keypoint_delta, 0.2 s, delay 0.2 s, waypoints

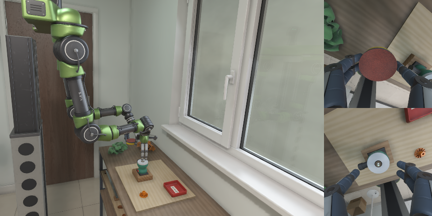R -85 587 1243, 0 100 0, 17 0 -98, 84, tips 0 -51 145, 12 50 147, -12 50 147. L -189 584 1442, 0 100 0, 77 0 -64, 67, tips 0 43 145, 12 -41 147, -12 -41 146. Base. Camera 1526, 1 22 98, 100 -6 0

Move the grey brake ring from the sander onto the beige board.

R500539500500500496499500505t500500500i500500500m500500500 L500500500489500509511500491t500481497i500513498m500514498 B500500500
